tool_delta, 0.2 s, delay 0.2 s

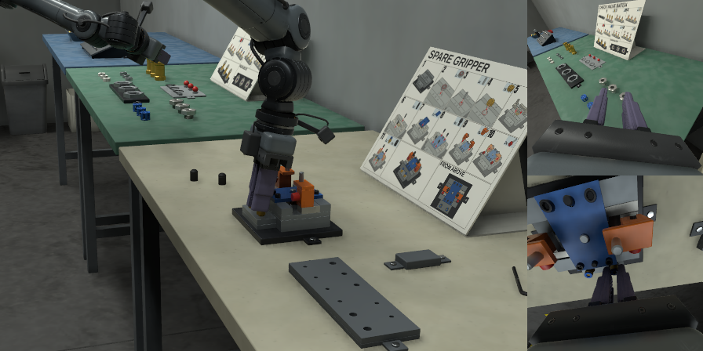R -2 400 1207, -19 98 -7, 33 0 -94, 13. L -266 264 1989, 30 38 87, 85 32 -43, 29. Base. Camera 455, 0 28 96, 100 -2 0

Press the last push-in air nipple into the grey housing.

R501498511501499501487 L500500500
